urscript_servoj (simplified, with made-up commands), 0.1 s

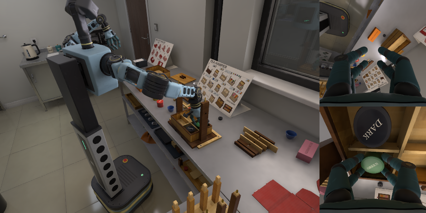R joints 96 99 -126 103 69 -56 -58, 345 -547 64, 12 -17 -98, 33 94 -12, 35, tips 19 -25 130, 19 26 130, -19 26 131, -19 -27 130. L joints 90 79 -58 118 -75 100 61, 412 296 400, 23 -18 -96, 93 32 16, 22, tips 19 19 131, 19 -19 131, -19 -19 131, -19 19 131. Torso joints 782. Base. Camera -385 -992 753, 57 61 -54, 69 -72 -9
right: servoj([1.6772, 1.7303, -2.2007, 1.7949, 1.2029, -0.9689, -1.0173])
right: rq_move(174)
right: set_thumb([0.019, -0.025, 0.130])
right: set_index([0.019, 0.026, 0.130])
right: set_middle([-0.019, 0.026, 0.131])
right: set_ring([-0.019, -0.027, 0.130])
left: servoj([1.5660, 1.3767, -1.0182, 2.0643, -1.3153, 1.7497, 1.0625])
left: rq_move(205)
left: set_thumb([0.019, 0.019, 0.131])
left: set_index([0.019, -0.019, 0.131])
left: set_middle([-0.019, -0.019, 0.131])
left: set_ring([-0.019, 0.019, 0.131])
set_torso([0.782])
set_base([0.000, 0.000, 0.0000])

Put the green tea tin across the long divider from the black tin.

right: servoj([1.6749, 1.7247, -2.2046, 1.7907, 1.2038, -0.9634, -1.0149])
right: rq_move(167)
right: set_thumb([0.019, -0.028, 0.130])
right: set_index([0.019, 0.029, 0.130])
right: set_middle([-0.019, 0.029, 0.131])
right: set_ring([-0.019, -0.030, 0.130])
left: set_ring([-0.019, 0.020, 0.131])
set_base([0.000, 0.000, -0.0002])
